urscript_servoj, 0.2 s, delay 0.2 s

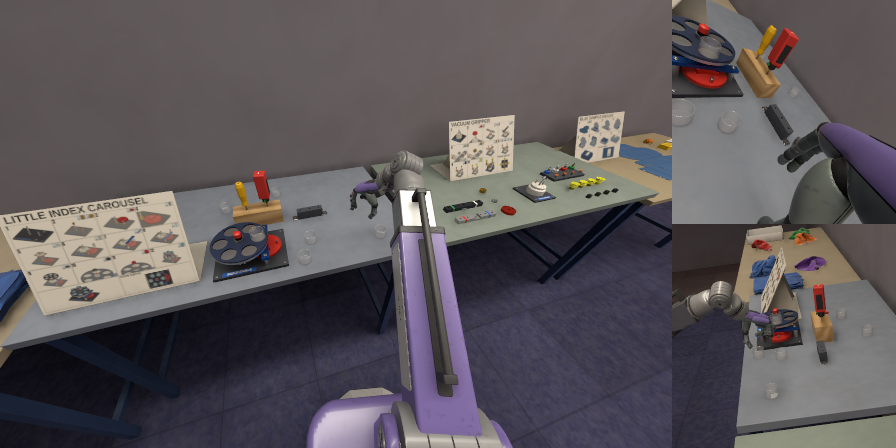R joints 7 111 79 28 -86 -44, 636 27 162, -2 3 -100, 74 67 1, 58, tips 15 11 122, 23 84 123, 7 84 123, -9 31 78, -18 32 70. Torso joints 507. Base. Camera 40 162 644, 74 -6 -67, -8 -100 0
servoj([0.1229, 1.9447, 0.079, 0.4967, -1.5092, -0.7644])
rq_move(96)
set_thumb([0.015, 0.011, 0.122])
set_index([0.023, 0.084, 0.123])
set_middle([0.007, 0.084, 0.123])
set_ring([-0.009, 0.031, 0.078])
set_little([-0.018, 0.032, 0.070])
set_torso([0.507])
set_base([0.000, 0.000, 0.0000])

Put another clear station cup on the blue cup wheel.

servoj([0.1562, 1.9121, 0.085, 0.5104, -1.4958, -0.8079])
rq_move(91)
set_thumb([0.015, 0.010, 0.122])
set_index([0.023, 0.085, 0.123])
set_middle([0.007, 0.085, 0.123])
set_little([-0.018, 0.033, 0.071])
